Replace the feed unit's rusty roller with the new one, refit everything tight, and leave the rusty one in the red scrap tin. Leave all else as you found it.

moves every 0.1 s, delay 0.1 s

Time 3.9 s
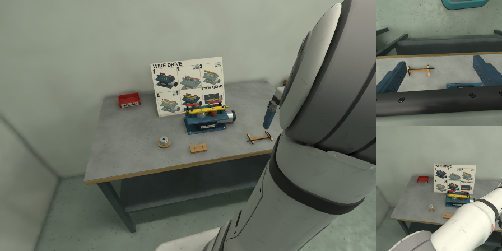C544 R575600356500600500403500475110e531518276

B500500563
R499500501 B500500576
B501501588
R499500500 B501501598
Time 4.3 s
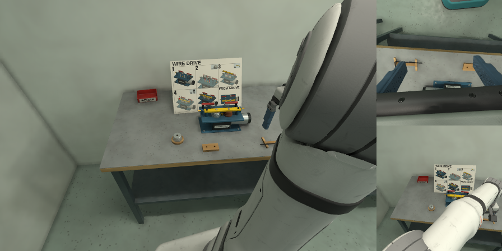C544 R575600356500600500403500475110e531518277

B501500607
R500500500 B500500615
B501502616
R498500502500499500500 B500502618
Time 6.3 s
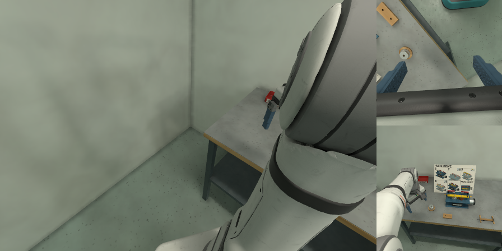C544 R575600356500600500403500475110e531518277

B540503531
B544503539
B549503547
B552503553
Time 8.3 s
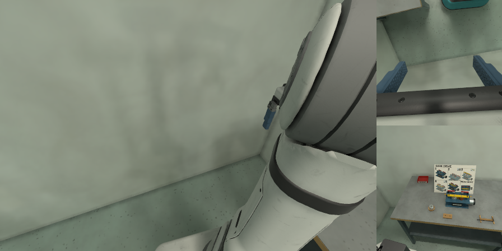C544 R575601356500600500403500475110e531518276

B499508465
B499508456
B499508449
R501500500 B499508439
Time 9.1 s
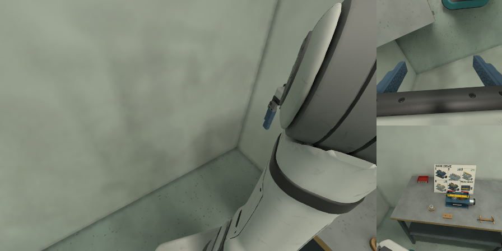C544 R575600356500600500403500475110e532518276

R501500500 B500507401
B499507395
B499507389
R500499498 B499506385
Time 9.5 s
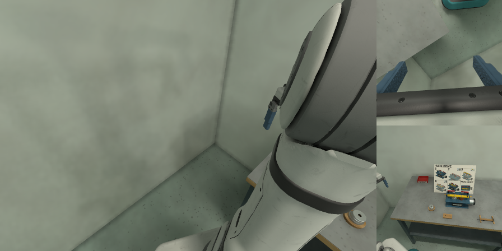C544 R576600356500600500403500475110e532518277

R501500501500501500500 B500505380
R501501501 B497508380
B499505377
B501502378
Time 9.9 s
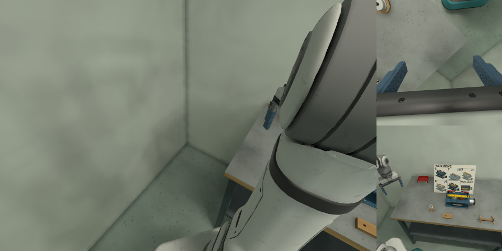C544 R576599356500600500403500476110e532518278

B498507379
B497507383
B501500395
B500502392
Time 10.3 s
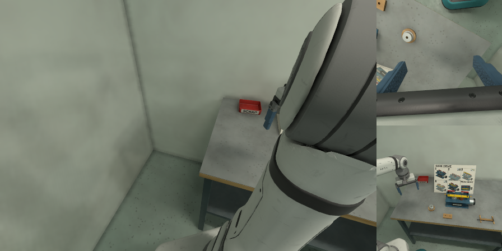C544 R576600355500600500403500476110e531518276

B498506394
B503500399
B504499397
B501505401
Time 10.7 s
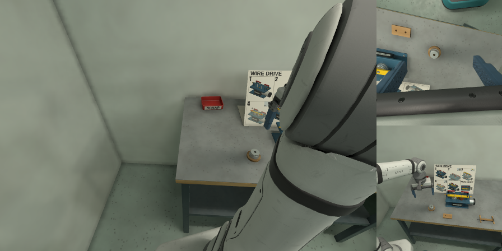C545 R575602355499600499403499476110e530518273

B502502402
B504498407
R505505509 B501502409
B500504412
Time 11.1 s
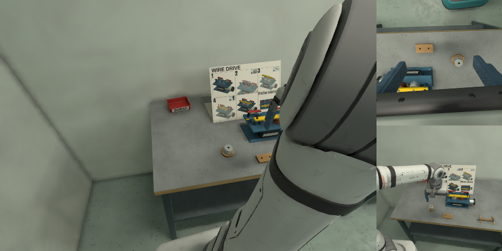C544 R575602355499600499403499476110e531518275

B503498421
B503499423
B500503428
B501500433
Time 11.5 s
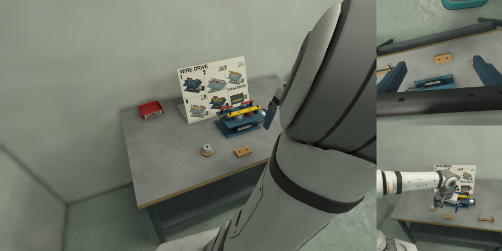C544 R576600356500600500403500476110e532518277

B501499438
B500501443
B500500449
R499499499500499500500 B501498457
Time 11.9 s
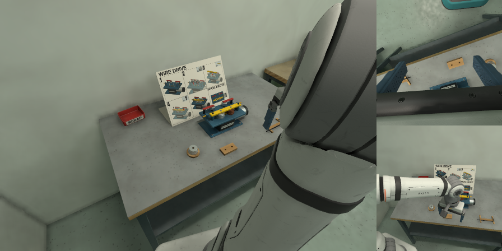C544 R576600356500600500403500476110e532518277

B500499464
B501500471
R499499499 B501499479
hold
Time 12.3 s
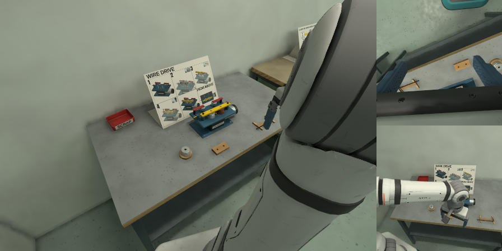C544 R575600356500600500403499475110e532518276

R499500501
hold
hold
hold
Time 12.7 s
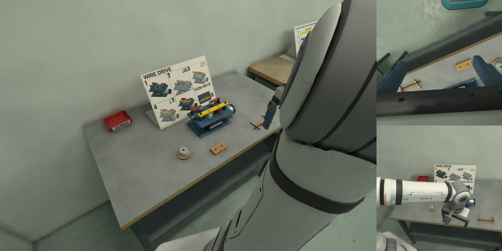C544 R575600356500600499403499475110e531518277

hold
hold
hold
hold
R498502508500505500460 B500500500
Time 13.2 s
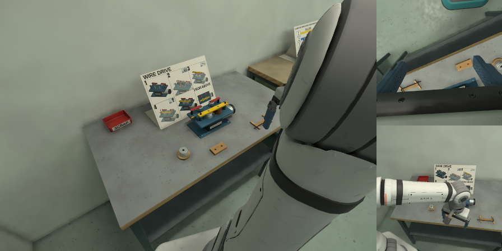C544 R575600356500600499403499475110e532518276

R495505518500512500460
R492510532500521500460
R489513543500529500460
R486516552500534500460
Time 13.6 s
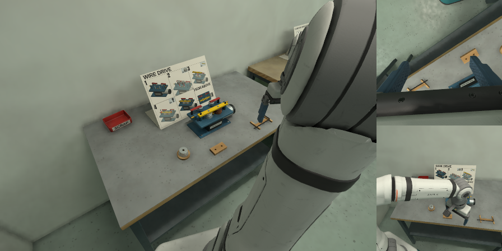C544 R571605371500600499400500510086e535519286

R485517556501537500460
R485518558501539500460
R485517558501539500460
R485518559501539500460
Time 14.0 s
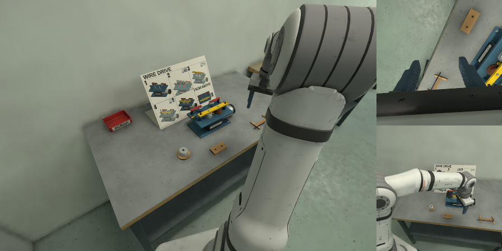C544 R565612392500600499417501556054e539525307

R484518559501539500466
R484517558501539500500
R485517558501539500500
R485518559501539500500
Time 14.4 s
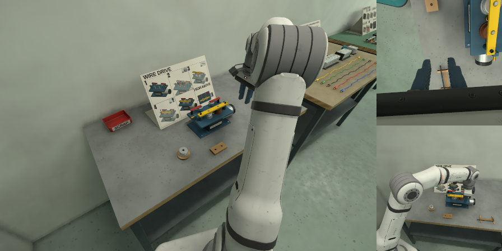C544 R558619417500600499461501592020e540536328

R485518558501539500500
R486517555501536500500
R488516548501532500500
R492519534501523500500
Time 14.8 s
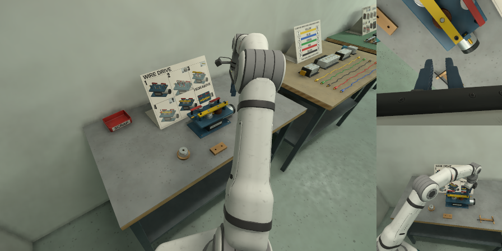C544 R551627439500600499513501599020e539555348

R496522519501513500500
R499521508501505500500
R500518502
R500511500501500500500
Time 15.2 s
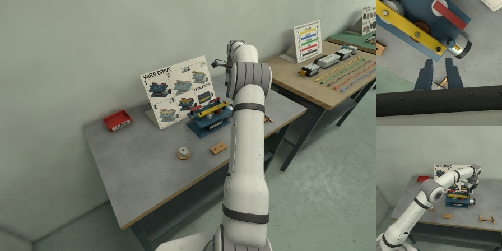C544 R550637445500600499525501597020e539562353

hold
hold
hold
R498505500500500500495
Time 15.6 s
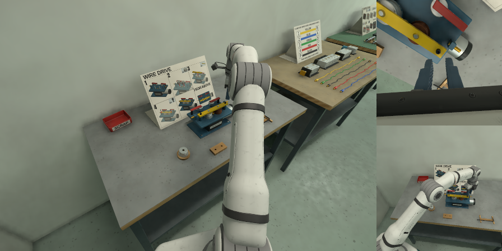C544 R550637445500600500525500597020e539561353

R496511500
R495515501
R496515501500500500506
R497514500
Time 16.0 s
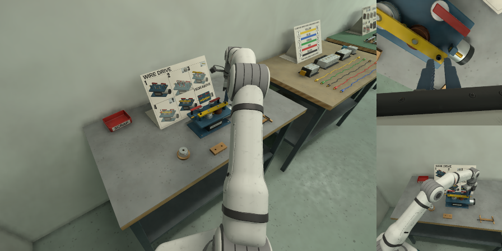C544 R548642445500600500525500597015e538563354

R499511499
R500506500
hold
R500500500
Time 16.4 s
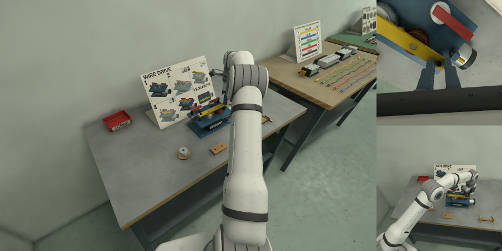C544 R548645445500600500525500597016e538563355

R500500499500500500484
hold
hold
hold
hold
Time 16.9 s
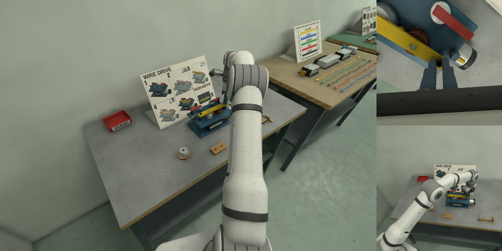C544 R548646445500600500525500597009e538563355

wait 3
R500500500500477500500
R500499500500453500500
R500500500500444500500
R500500500500444500500
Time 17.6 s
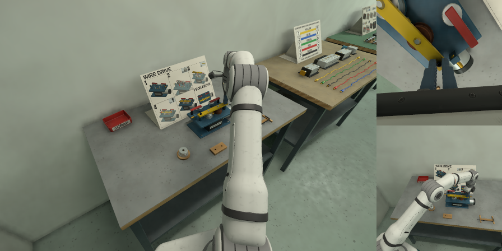C544 R548646445500600500482500598008e538563355

R500500500500443500500
R500500500500443500500
R500499500500443500500
R500499500500443500500
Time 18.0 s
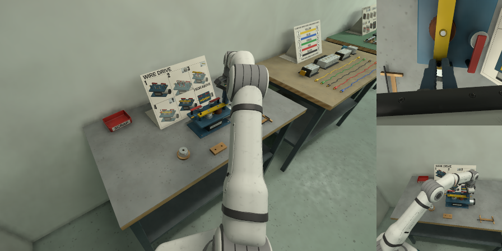C544 R548646445500600500415500552008e538563355

R500500500500443499500
R500500500500443499500
R500500500500443500500
R500500500500443500500
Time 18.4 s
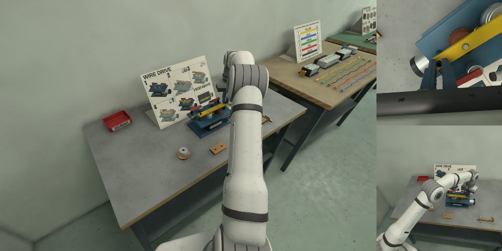C544 R548645445500600500404500471008e538563355

R500500500500443500500
R500500500500443499500
R500500500500443499500
R500500500500443500500
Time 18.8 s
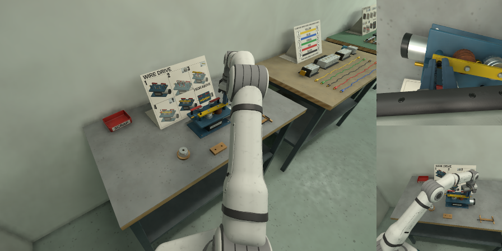C544 R548645445500600500458500409008e538563355

R500500500500443500500
R500500500500443500500
R500500500500443500500
R500500500500443500500
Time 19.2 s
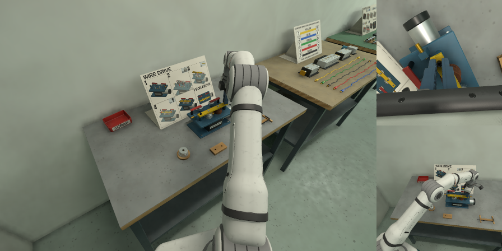C544 R548645445500600500539500408008e538563355

R500500500500443500500
R500500500500447500500
R500500500500467500500
R500500500500492500514
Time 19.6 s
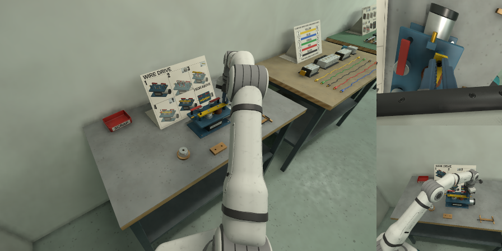C544 R548645445500600500593500462008e538563355

R500500500500523500507
R500500500500547500500
R500500500500558500500
R500499500501560500500
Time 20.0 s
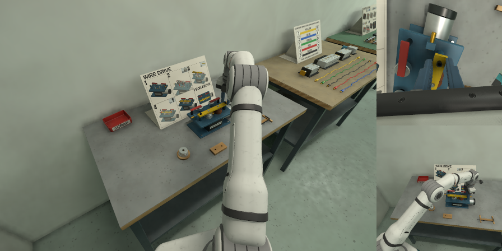C544 R548645445500600500569500428022e538564355

R500499500501561500500
R500499500500561500500
R500500500500561501500
R500500500500561501500
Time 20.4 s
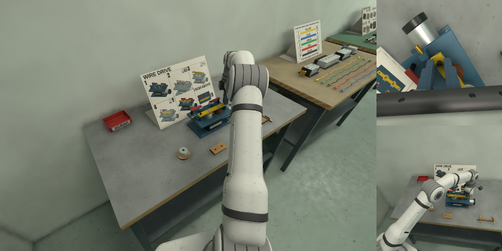C544 R548645445500600500487500401015e538563355

R501500499500561500500
R500500499499561500500
R500500500500561501500
R500499500500561500500
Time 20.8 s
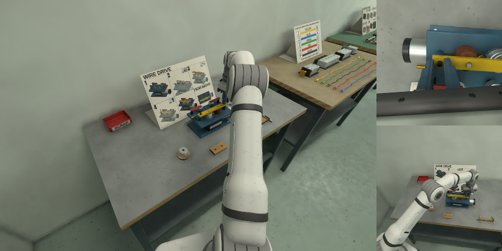C544 R548645445500600500409500458015e538563355

R500499499500561500500
R499500500500561500500
R500500500500561501500
R501500500500561501500
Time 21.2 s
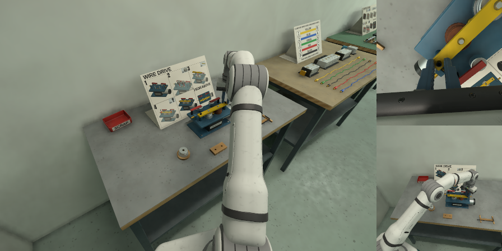C544 R548645445500600500406500535015e538563355

R501500500500561500500
R500500500500561500500
R499500500500561500500
R500499499500561500500
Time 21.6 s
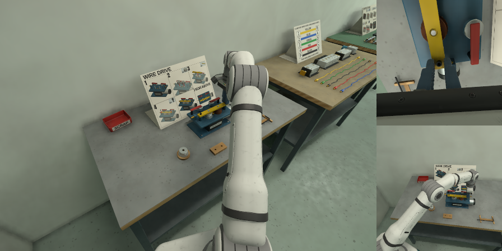C544 R548645445500600500480500598015e538564355

R500499500500561500500
R500499500501561500500
R500500500501561500500
R500500499500561500500
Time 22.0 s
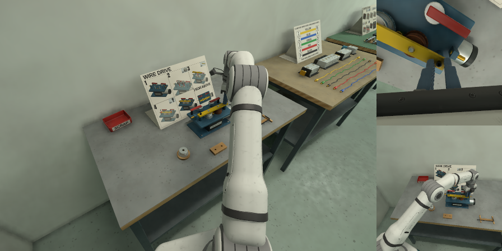C544 R548645445500600500564500576015e538563355

R500500500500561501500
R500500500500557500500
R500499500500536500500
R500500500500513500500
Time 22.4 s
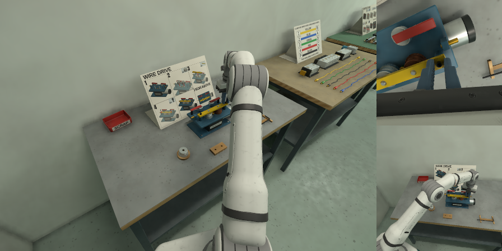C544 R548645445500600500599500515015e538563355

hold
R500500500500500500500
hold
R500499499500500500485
R500499499500499500500
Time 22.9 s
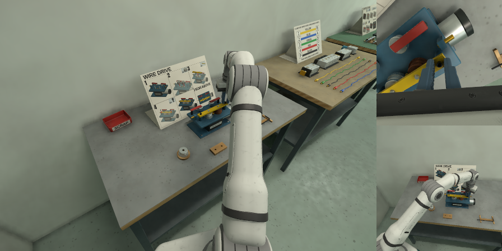C544 R548645445500600500600500510015e538563355

R500499500500494500500
R500500500500474500500
R500500500500454500500
R500500500500443500500
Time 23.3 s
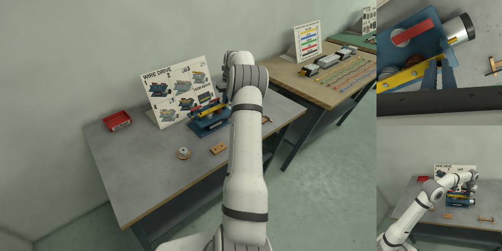C544 R548645445500600500585500553008e538563355

R500500500500440500500
R500500500500439500500
R500500500500439500500
R500500500500439500500
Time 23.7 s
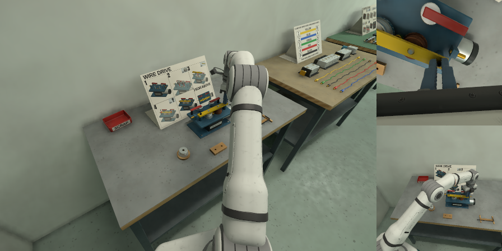C544 R548645445500600500522500598008e538563355

R500500500500439500500
R500500500500439500500
R500500500500439500500
R500500500500439500500
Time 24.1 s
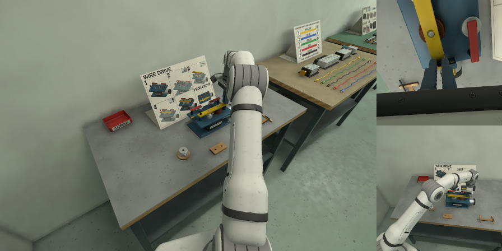C544 R548645445500600500437500578008e538563355

R500500500500439500500
R500500500500439500500
R500500500500439500500
R500500500500439500500
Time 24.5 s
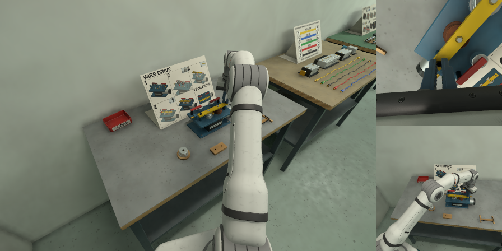C544 R548645445500600500400500499008e538563355

R500500500500439500500
R500500500500439500500
R500500500500439500500
R500500500500439500500
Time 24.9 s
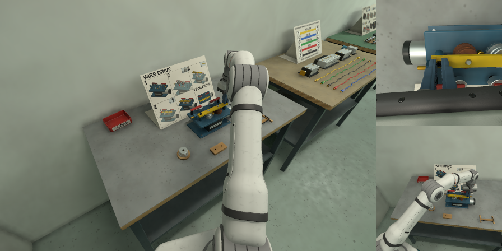C544 R548645445500600500438500421008e538563355

R500500500500439500500
R500500500501439500500
R500500500501439500500
R500500500500439500500
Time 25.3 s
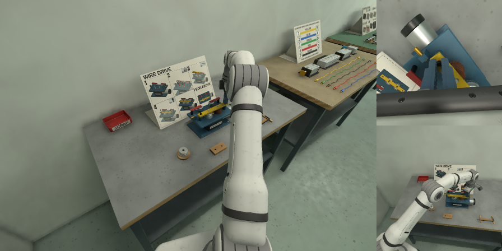C544 R548645445500600500523500403008e538563355

R500500500500439499500
R500500500500439499500
R500500500500443500500
R500500500500464500500
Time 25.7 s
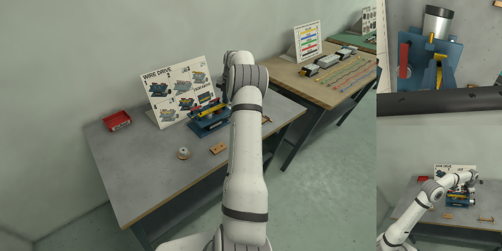C544 R548645445500600500590500456008e538563355

R500500500500491500515
R500500500500523500508
R500500500500547500500
R500500500500558500500
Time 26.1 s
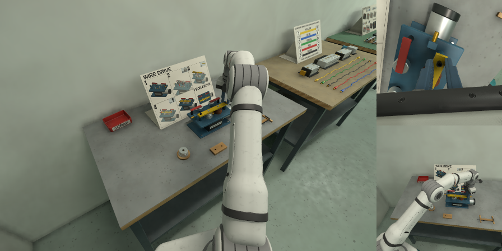C544 R548645445500600500577500436019e538563355

R500500500500561500500
R500500500500561500500
R500499500500561500500
R500499500501561500500
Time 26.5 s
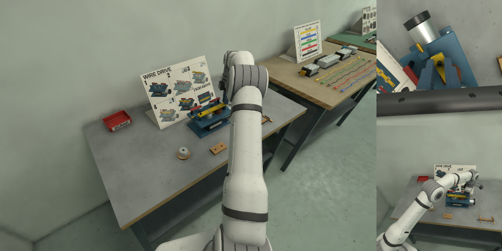C544 R548645445500600500498500400016e538564355

R500500500501561500500
R500500499500561501500
R500500499500561501500
R501500500500561500500
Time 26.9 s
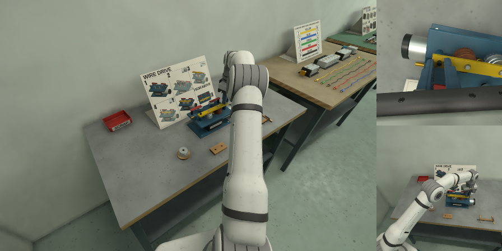C544 R548645445500600500421500439016e538563354

R500499500500561500500
R500499500500561501500
R500500499500561501500
R500500499500561500500
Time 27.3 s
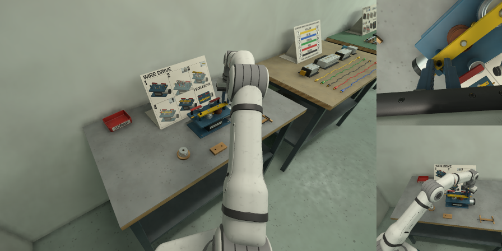C544 R548645445500600500406500535016e538563354

R500500500500561500500
R500499500500561501500
R500500500500561501500
R500500500500561500500
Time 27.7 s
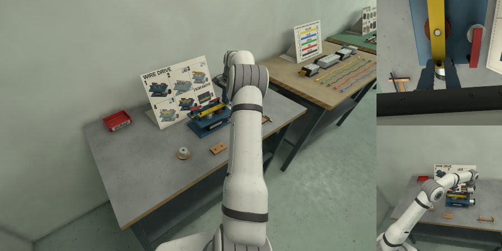C544 R548645445500600500459500591016e538563355

R500500500500561500500
R500499500500561500500
R500499500500561500500
R500500500500561500500
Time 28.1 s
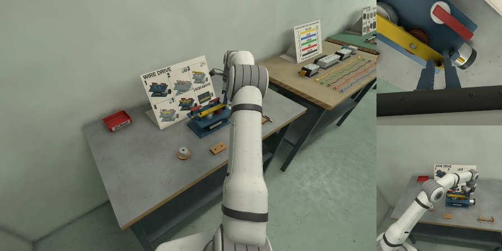C544 R548645445500600499546500589016e538564355

R500500500501561500500
R500500500501561500500
R500499499500557500500
R500500499500536500500
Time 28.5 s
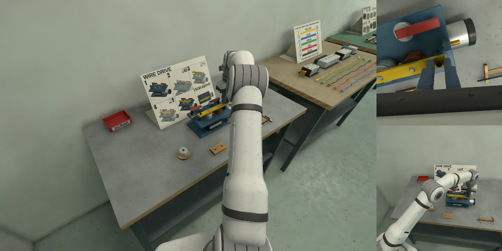C544 R548645445500600500599500515016e538563355

R500500500500514500500
hold
hold
R500500500500498500484
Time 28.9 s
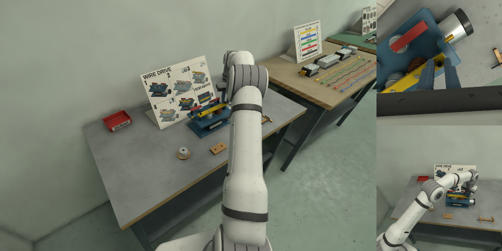C544 R548645445500600500600500509016e538563355

R501500500500494500500
R501499500500475500500
R500499500500454500500
R500499500500442500500
